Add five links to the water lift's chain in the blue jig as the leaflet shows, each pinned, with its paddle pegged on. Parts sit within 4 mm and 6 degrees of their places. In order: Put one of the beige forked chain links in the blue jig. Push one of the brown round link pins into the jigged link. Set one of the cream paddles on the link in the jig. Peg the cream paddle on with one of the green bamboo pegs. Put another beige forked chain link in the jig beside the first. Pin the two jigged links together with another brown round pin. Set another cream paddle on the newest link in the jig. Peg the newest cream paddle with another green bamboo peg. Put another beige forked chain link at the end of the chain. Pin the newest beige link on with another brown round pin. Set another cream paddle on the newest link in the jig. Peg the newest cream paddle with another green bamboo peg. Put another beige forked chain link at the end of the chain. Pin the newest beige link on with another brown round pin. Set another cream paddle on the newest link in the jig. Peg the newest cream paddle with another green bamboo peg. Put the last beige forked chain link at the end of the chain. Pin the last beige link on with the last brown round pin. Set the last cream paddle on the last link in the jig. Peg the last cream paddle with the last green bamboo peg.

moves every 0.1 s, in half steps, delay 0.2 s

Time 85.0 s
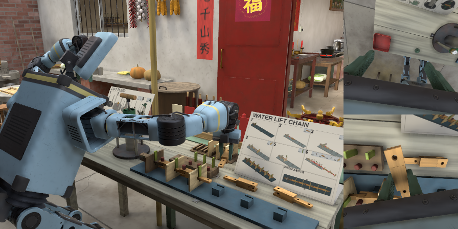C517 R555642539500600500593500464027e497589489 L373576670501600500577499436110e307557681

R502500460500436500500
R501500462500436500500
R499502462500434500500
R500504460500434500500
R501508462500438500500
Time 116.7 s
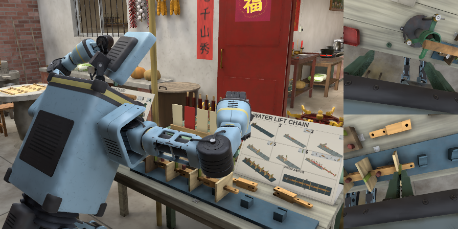C517 R554626505501600500576499435005e526593437 L414576636501600500577499436110e348557647

R493538493
R498522498
hold
hold
hold
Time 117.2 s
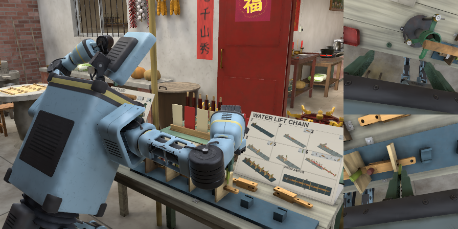C517 R551635502500600500576500435005e522596432 L414576637501600500577499436110e348557647

R495506505500502500500
R490512511
R493516507
R498518502
R500522500
R500526500
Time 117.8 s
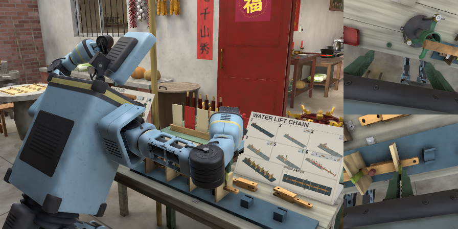C517 R550637503500600500576500435005e522596433 L414576637501600500577499436110e348557647

R500524500
R500518500
R500510500
R500504500
hold
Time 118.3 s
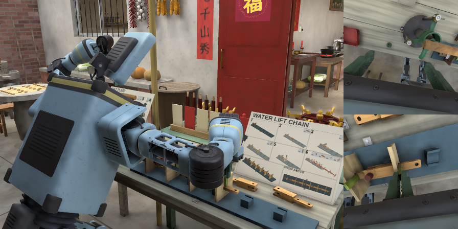C517 R550644503500600500576500435005e522596432 L414576637501600500577499436110e348557647

hold
R500500500500500502515
hold
hold
hold
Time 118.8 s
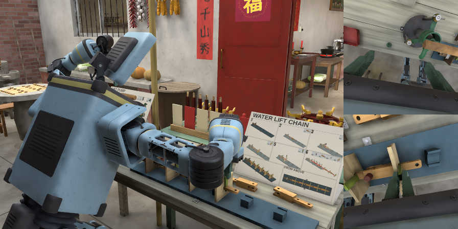C517 R550644503499600500576500435020e522596432 L414576637501600500577499436110e348557647

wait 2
R500486500
R502474502500506498505
R512472514500526498500
R523478525500544500506
R530486532500556502500
